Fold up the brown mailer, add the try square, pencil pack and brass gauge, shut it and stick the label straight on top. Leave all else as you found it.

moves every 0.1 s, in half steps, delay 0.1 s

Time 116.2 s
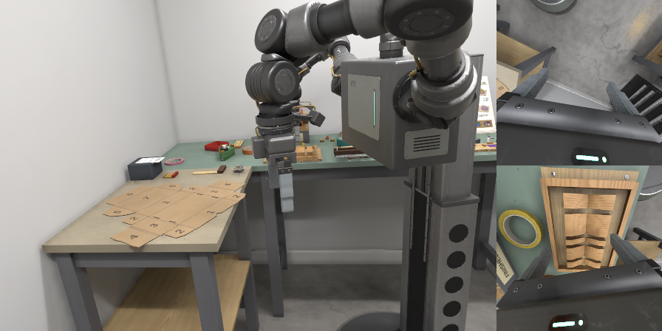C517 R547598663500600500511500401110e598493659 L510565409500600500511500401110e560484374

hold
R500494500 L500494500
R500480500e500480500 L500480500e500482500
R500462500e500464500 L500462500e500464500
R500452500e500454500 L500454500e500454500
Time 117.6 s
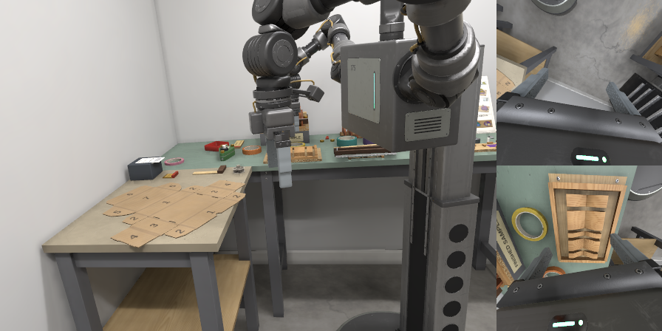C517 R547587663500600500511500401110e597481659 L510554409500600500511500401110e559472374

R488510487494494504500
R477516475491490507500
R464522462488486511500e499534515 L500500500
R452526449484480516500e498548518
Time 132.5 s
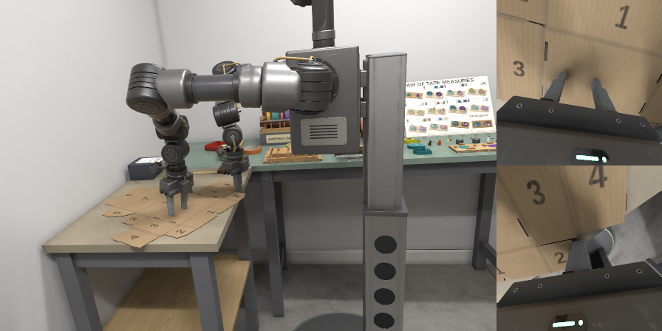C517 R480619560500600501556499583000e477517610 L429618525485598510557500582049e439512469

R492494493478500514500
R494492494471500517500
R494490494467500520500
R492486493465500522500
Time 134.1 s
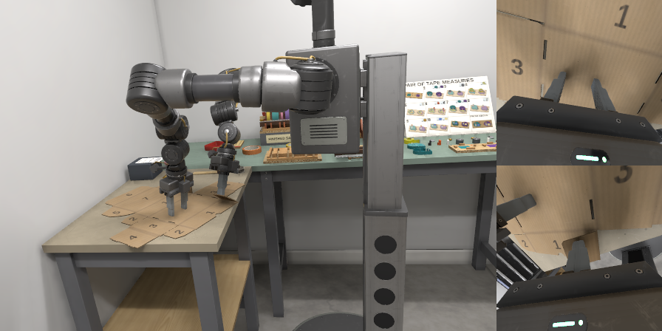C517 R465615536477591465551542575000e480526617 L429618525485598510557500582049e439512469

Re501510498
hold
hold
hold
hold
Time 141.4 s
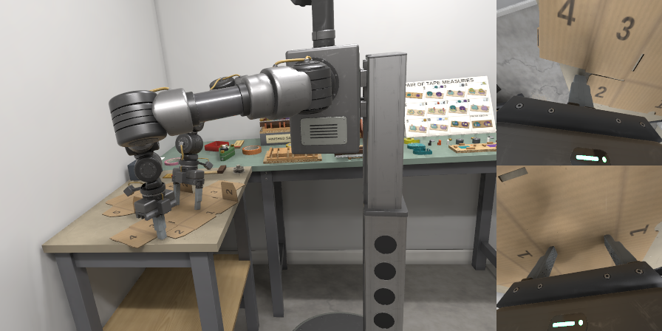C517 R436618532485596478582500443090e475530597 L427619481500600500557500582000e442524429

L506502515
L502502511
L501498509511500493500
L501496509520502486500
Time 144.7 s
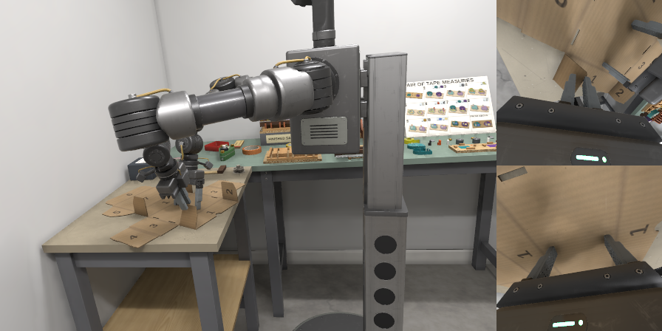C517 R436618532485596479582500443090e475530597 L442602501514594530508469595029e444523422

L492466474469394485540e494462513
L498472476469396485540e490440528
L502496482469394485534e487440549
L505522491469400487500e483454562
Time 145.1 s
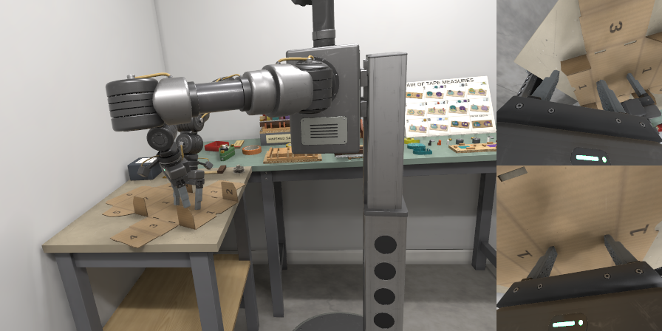C517 R436618532485596479582500443090e475530597 L442597496505599516437491578087e442513427

L501548496480436491500e487492555
L496560501492474497500
L491562501
L488552504
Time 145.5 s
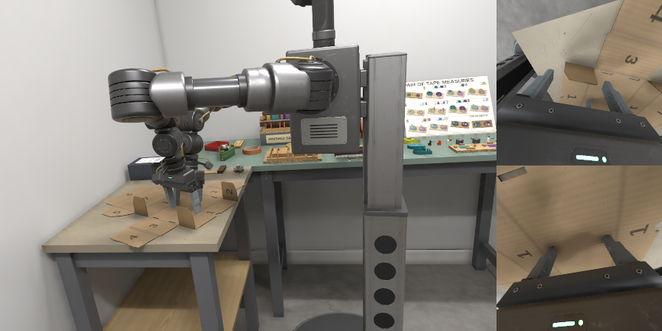C517 R436618532485596478582500443090e475530597 L442608496505600508417500556092e440515434

L479532512
L474510519
L478492516
L482484509
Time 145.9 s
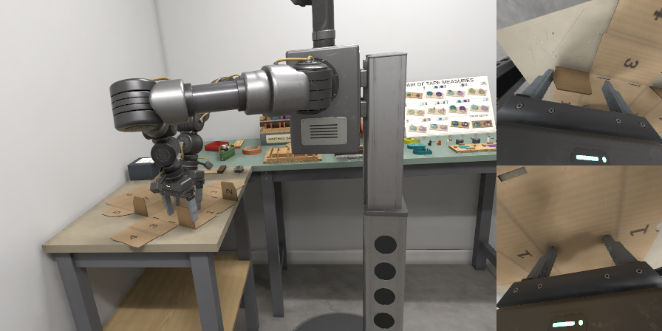C517 R436618532485596478582500443090e475530597 L439611498505600508418500557093e440518438

L479478512
L473474516500500500500
L467474522
L462476525
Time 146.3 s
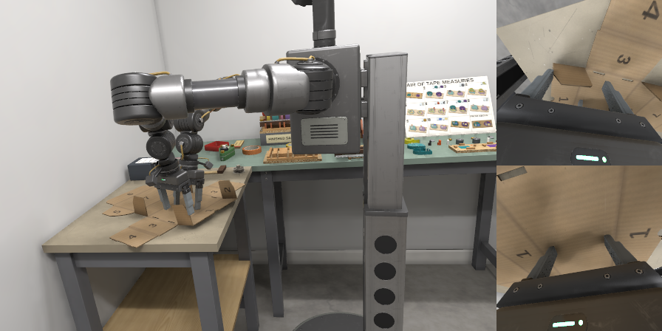C517 R436618532485596479582500442090e475530597 L436605501506600507418501557093e439514440

L457478527
L454484529
L449492531e497490533
L450498534e497490533
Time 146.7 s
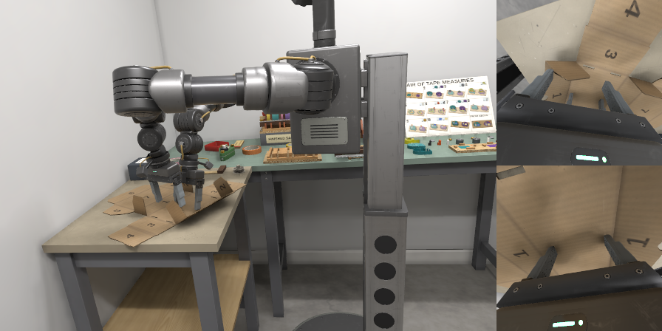C517 R436618532485596479582500442090e475530597 L428601506507600507418502557093e439511446

L453504530
L459514526
L466524520
L471532515503500503480
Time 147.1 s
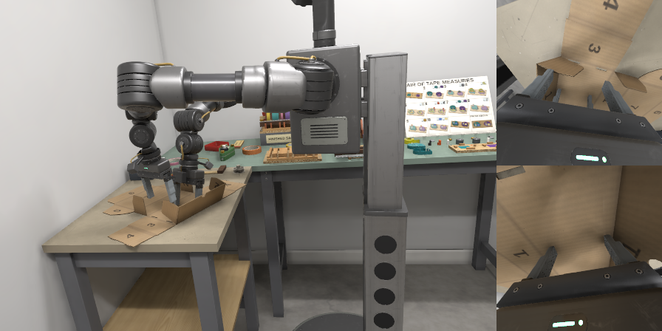C517 R436618532484596478582500442090e475530597 L421600511507600507418502557092e438510454

L480534508
L489534501
L495530496
hold
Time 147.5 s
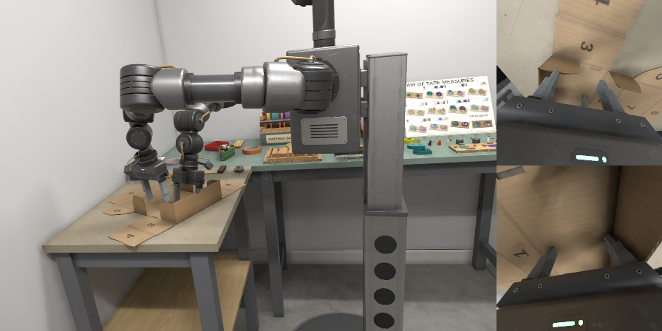C517 R436618532484596478582500442090e475530597 L419602513507600507417502556072e438512456

hold
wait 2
R496472501501502498500
R492422504501506498500
R489386501500506500500e496418511
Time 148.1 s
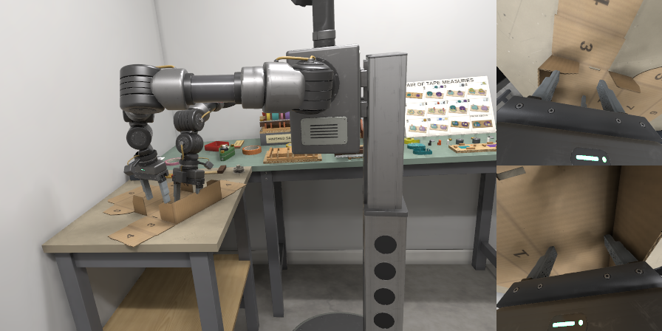C517 R435614533485596479581500441090e474526598 L418602513507600507417501556072e438512456

R501390496
R521422482
R536460470
R536498468
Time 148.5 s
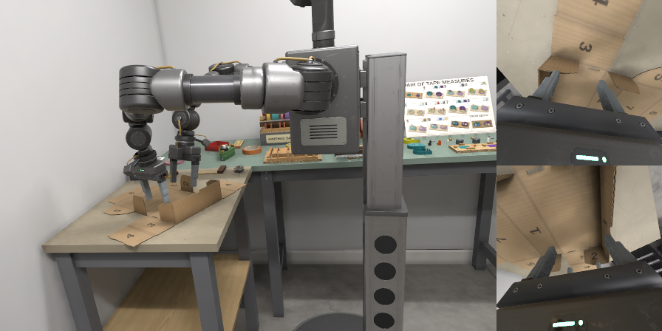C517 R438595531484596479580500440090e474514598 L418602513506600507417501556072e438512456

R528528474
R515560486
R501584498
R489592507
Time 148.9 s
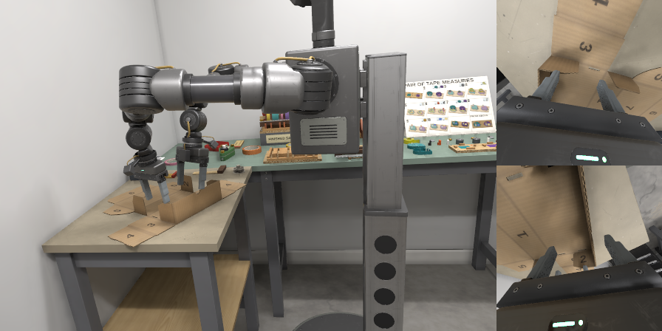C517 R443602527484597479580500440090e474522596 L418602513506600507417501556072e438512456

R482586511499500497500
R482568509497500497500e503542497
R489552507e503528499
R495528502
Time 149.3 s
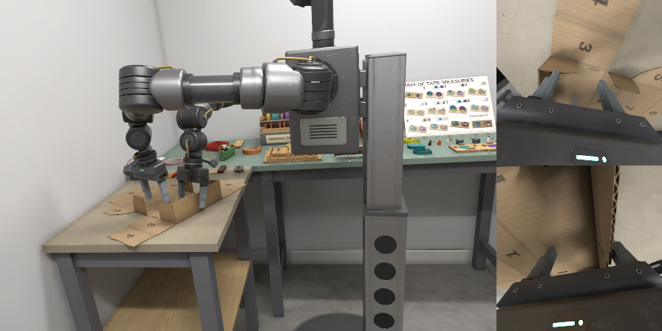C517 R440618529486597478580498440089e475531596 L418602513506600507417501556072e438512456

L499518496502502501521
L483496505
L464472519
L435466541
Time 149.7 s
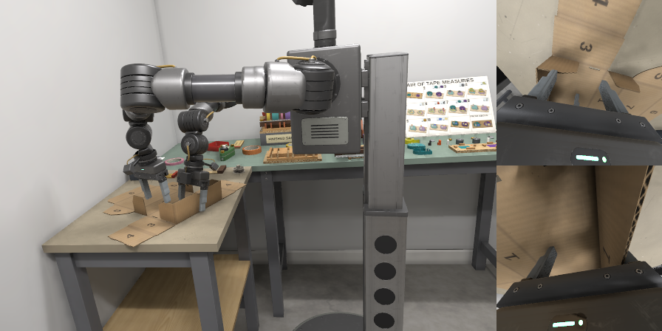C517 R440618529484596479580501440090e475531596 L417600513507600507418501557093e438510458

L412478558
L409506568e519510634
L416524566500498500500e533526649
L439540547498502499500e537550631
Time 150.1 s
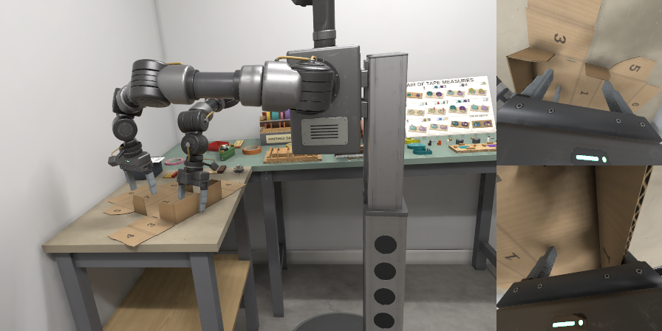C517 R440618529483596480580501439090e475531595 L401597525507599508418501557093e442512484

L471556524497508497500e533570594
L494564506496508494500
L503560497
L510540489
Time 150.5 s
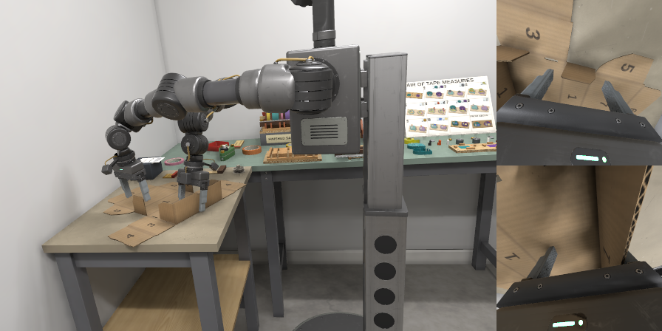C517 R440618529483596480580501439090e474531595 L397607529510599505420505560093e448524497

L520520479
L519498481
L513486486
L515484486
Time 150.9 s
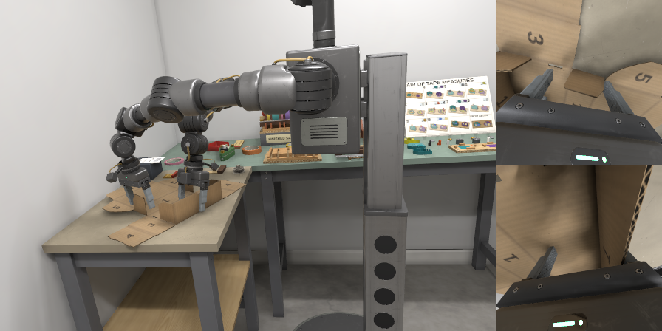C517 R440618529483596479580501439090e475531595 L400609526509599506420503560094e443520487

L520480484499500497500
L526478479
L531480473
L534482469
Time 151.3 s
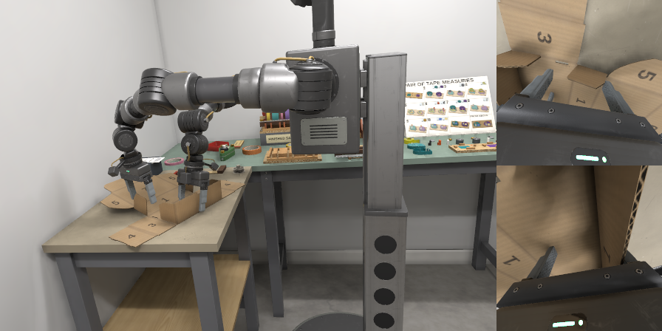C517 R440618529483596479580501440090e474531595 L404604524507600507420502560094e440513476

L539488467
L542494466e494478449
L542502464e497480454
L540510465
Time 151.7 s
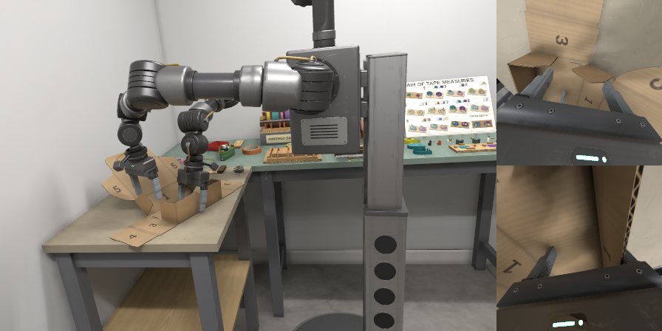C517 R440618529483596479580501440090e475531595 L411599518507600507420501560093e439508465

L534516469496500494493
L525522477498500495500
L515526486499500497479
L507530492501500498500
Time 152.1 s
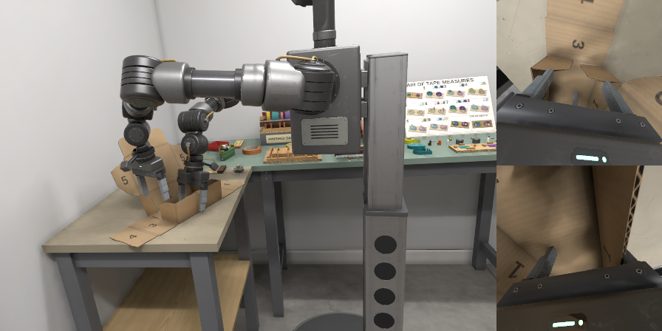C517 R440618529483596479580501440090e475531595 L418600513506600507420500560082e439508457

L503528497501500498484
L500530500
L499528502
L499528502
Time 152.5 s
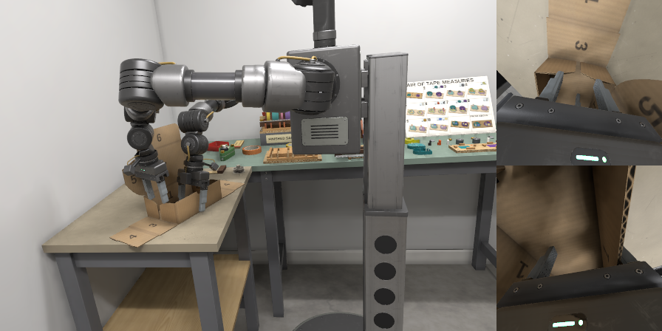C517 R440618529483596479580501440090e475531595 L419602513505600509420498560058e438509456

L499528502
hold
hold
R504482506
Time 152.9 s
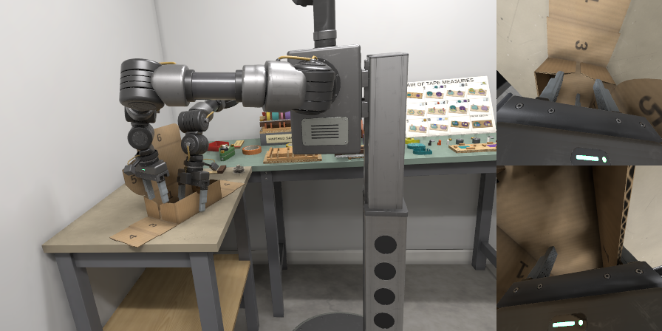C517 R440618529483596479580501440090e474531595 L419602513505600508420499560057e438509456

R512444513496500492500
R516410520 L497528501499500497500
R522402529499496497500
R546428552504472499500e514436562
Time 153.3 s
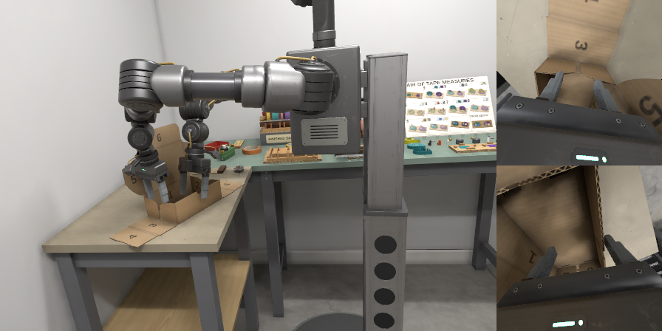C517 R445603533486596478580498440090e475521603 L419602513504600508420498560057e438509456

R569462577511446499460e521448573
R577490596513428500460e529464582
R568500602513424500460
R562512608515420501460 L500530500
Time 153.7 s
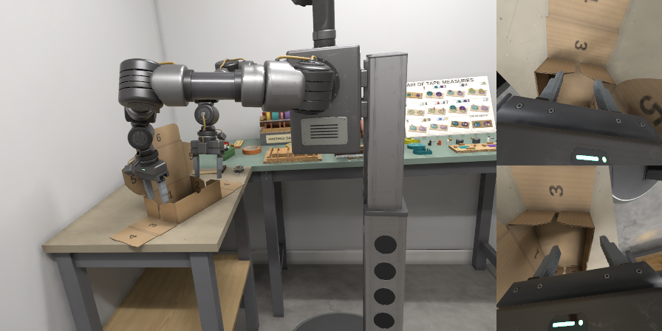C517 R460598550493598481598503481060e481513619 L419602513504600508420498560057e438509456

R552512607516420503460
R549516610516418503460
R544518611515420501468
R539528609515422501500e539492558
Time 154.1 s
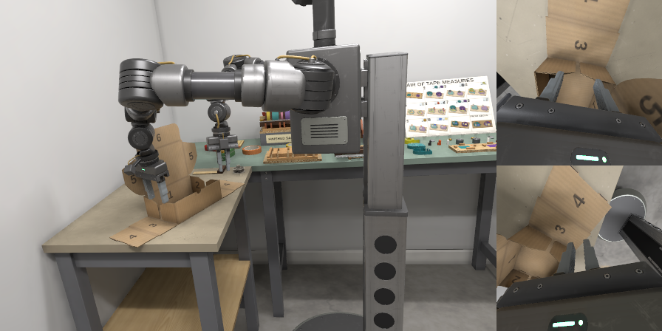C517 R471600573499599490592505538003e489510633 L419602513504600509420498560057e438509456

R534540603515424501500e535498550
R523556580512434502500e524520534
R511564555510448501500
R501546528506468500500
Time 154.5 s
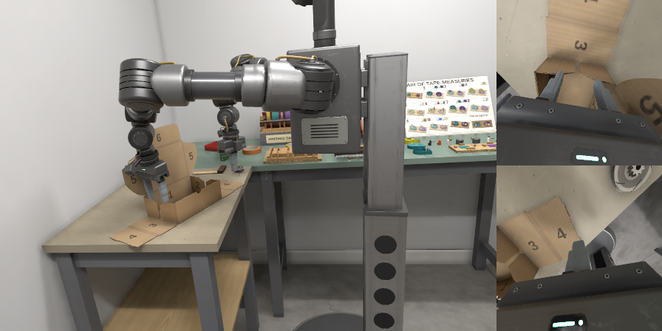C517 R478611589500600499564501577000e494514641 L419602513504600508420498560057e438509456

R495518509
hold
hold
hold
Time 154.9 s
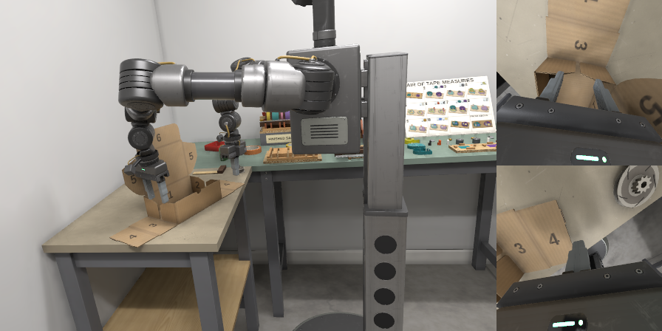C517 R478612591500600500560500580000e494515641 L419602513504600509420498560057e438509456

hold
hold
R491504501
R489504502
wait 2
R494504500
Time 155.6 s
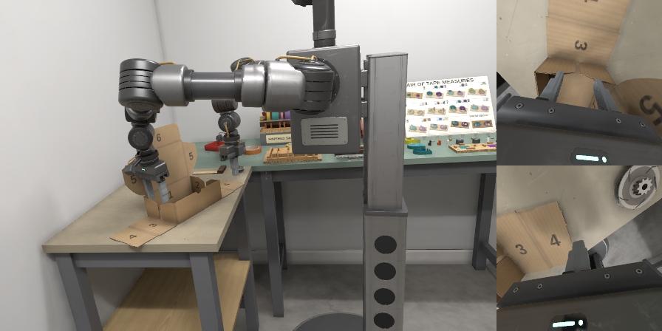C517 R477613591500600500560500580000e494515641 L419602513504600509420498560057e438509456

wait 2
R487518506500496500500
R480536510500492500500
R480538508
R489530502
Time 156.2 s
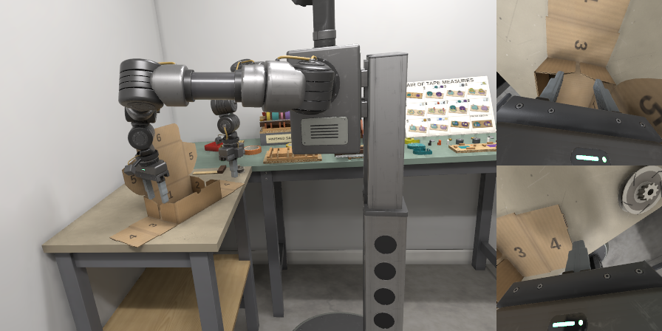C517 R475617592500600500558500582000e494519641 L419602513504600508420498560057e438509456

R491516497505498498500
R489508494508500494500
R487504489508500494500
R485504488503500497500
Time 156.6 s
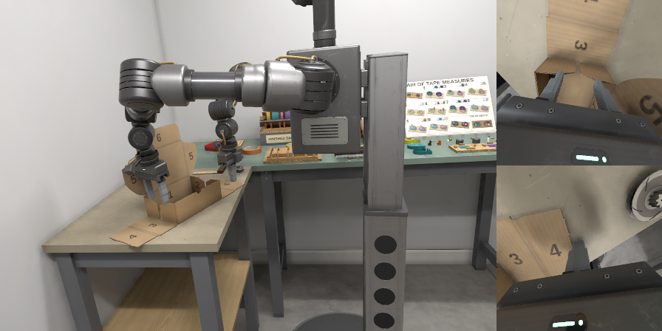C517 R474619591502600504557495582000e490520636 L419602513504600509420498560057e438509456

R487504489493500502500
R487504489483500511500
R487504489467500522500
R489500488450500534500
